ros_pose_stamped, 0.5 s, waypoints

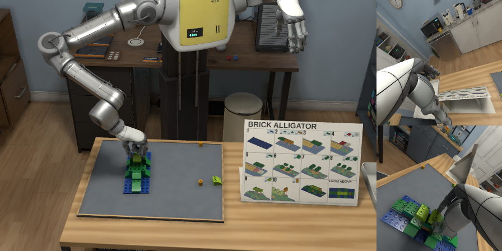R 427 -397 91, -1 0 -100, 33 94 0, 14, tips 15 30 134, 17 71 135, 7 49 68, -11 47 60. L 578 96 552, 0 0 -100, -100 0 0, 104, tips 9 10 133, 25 -112 135, 6 -113 135, -11 -113 131. Base. Camera 1781 -711 1222, -76 29 -58, 36 93 1
right_pose: {position: {x: 0.4269, y: -0.3973, z: 0.0910}, orientation: {x: -0.167, y: -0.986, z: -0.001, w: 0.004}}
right_gripper: {position: 0.0139}
right_thumb: {thumb_x: 0.0152, thumb_y: 0.0299, thumb_z: 0.1338}
right_index: {index_x: 0.0172, index_y: 0.0714, index_z: 0.1350}
right_middle: {middle_x: 0.0068, middle_y: 0.0486, middle_z: 0.0677}
right_ring: {ring_x: -0.0115, ring_y: 0.0466, ring_z: 0.0603}
left_pose: {position: {x: 0.5777, y: 0.0963, z: 0.5520}, orientation: {x: 0.708, y: -0.707, z: -0.001, w: 0.000}}
left_gripper: {position: 0.1037}
left_thumb: {thumb_x: 0.0088, thumb_y: 0.0099, thumb_z: 0.1331}
left_index: {index_x: 0.0249, index_y: -0.1125, index_z: 0.1348}
left_middle: {middle_x: 0.0065, middle_y: -0.1126, middle_z: 0.1353}
left_ring: {ring_x: -0.0114, ring_y: -0.1131, ring_z: 0.1313}
base: {forward: 0.0000, left: 0.0000, turn_left: 0.000}

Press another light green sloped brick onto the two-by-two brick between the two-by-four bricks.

right_pose: {position: {x: 0.4258, y: -0.3954, z: 0.0886}, orientation: {x: -0.167, y: -0.986, z: -0.002, w: -0.003}}
right_gripper: {position: 0.0005}
right_thumb: {thumb_x: 0.0178, thumb_y: 0.0569, thumb_z: 0.1241}
right_index: {index_x: 0.0207, index_y: 0.0456, index_z: 0.1255}
right_middle: {middle_x: 0.0069, middle_y: 0.0491, middle_z: 0.0680}
right_ring: {ring_x: -0.0115, ring_y: 0.0467, ring_z: 0.0603}
left_pose: {position: {x: 0.5776, y: 0.0963, z: 0.5521}, orientation: {x: 0.708, y: -0.707, z: -0.001, w: 0.001}}
